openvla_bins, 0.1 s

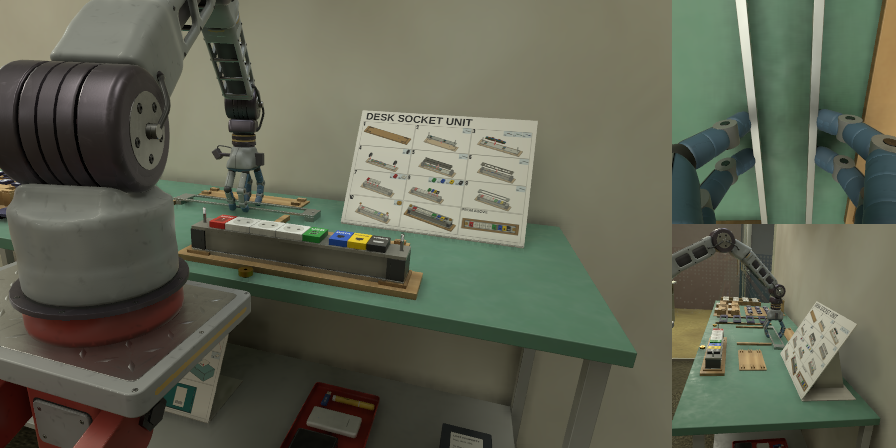R -237 -55 1148, -4 95 30, 29 -28 92, 50, tips 18 -33 146, 18 33 146, -18 33 146, -18 -33 146. Base. Camera 322, 4 -95 -30

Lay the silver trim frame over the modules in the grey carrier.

128 125 127 128 128 128 71 128 128 128 128 128 128 128 128 128 128 128 128 128 128 128
